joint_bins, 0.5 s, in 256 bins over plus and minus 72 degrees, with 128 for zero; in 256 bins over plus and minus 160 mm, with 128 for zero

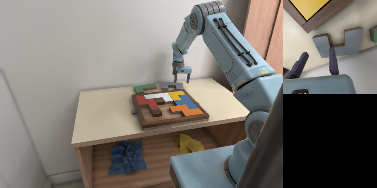R joints -5 54 -12 75 -4 61 -7, 684 -19 58, -1 0 -100, 33 94 0, 60. Torso joints 506. Base. Camera -167 384 486, 85 -19 -49, -22 -98 0

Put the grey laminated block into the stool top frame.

128 129 128 128 129 127 128 211 128 128 128 128
